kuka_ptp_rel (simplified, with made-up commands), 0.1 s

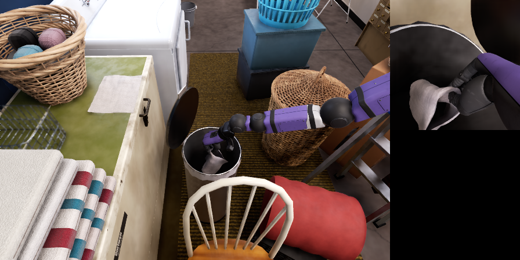R joints 14 32 40 0 -40 0, 612 -139 647, -8 2 -100, 97 -25 -8, 0, tips 13 45 120, 22 55 121, 3 55 124, -13 51 120, -28 52 107. Torso joints 248. Base. Camera 659 451 1521, 3 -64 -77, -100 -2 -2

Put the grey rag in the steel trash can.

GRIP(21.0)
SET_thumb({thumb_x 0.3, thumb_y -3.3, thumb_z -0.1})
SET_index({index_x -0.3, index_y 3.0, index_z 0.0})
SET_middle({middle_x 0.5, middle_y 5.3, middle_z 1.0})
SET_ring({ring_x 0.9, ring_y 0.1, ring_z 0.3})
SET_little({little_x -0.5, little_y -1.4, little_z -0.2})
